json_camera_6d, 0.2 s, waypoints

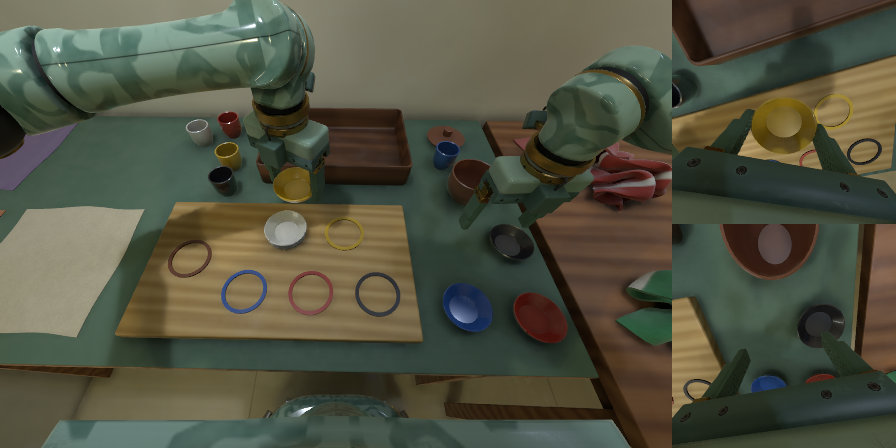R 268 -7 433, -1 56 83, 100 -3 3, 94. L -68 -69 443, 0 55 83, 86 42 -28, 76. Base. Head 0 56. Camera 438, 0 -56 -83
{"right": {"position": [0.268, -0.007, 0.433], "rotation": [-0.041, -0.828, 0.559, 0.999, -0.028, 0.031], "gripper": 0.094}, "left": {"position": [-0.068, -0.069, 0.443], "rotation": [0.502, -0.720, 0.479, 0.865, 0.421, -0.275], "gripper": 0.076}, "base": [0.000, 0.000, 0.000], "head": [0.000, 0.978]}

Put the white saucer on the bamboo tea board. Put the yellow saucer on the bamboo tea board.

{"right": {"position": [0.308, -0.005, 0.431], "rotation": [-0.013, -0.829, 0.559, 1.000, -0.010, 0.009], "gripper": 0.094}, "left": {"position": [-0.026, -0.050, 0.431], "rotation": [0.504, -0.720, 0.477, 0.864, 0.419, -0.279], "gripper": 0.072}, "base": [0.000, 0.000, 0.000], "head": [0.000, 0.978]}
